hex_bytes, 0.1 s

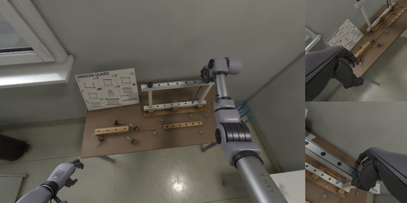R 312 640 522, -5 100 -8, -12 8 99, 0, tips 16 34 109, 22 55 110, 5 45 63, -12 43 56, -28 41 51. L -357 727 23, 0 100 0, -15 0 -99, 41, tips 15 -19 124, 23 -74 125, 5 -75 126, -11 -40 66, -27 -38 59. Base. Head -6 60. Camera 990, 0 87 50, 100 0 0

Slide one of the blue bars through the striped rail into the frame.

800800800800800800FFF800800800800800800800800800800800800800800800800800800800800800938800800800800800800800800800800800800800800800800800800800800
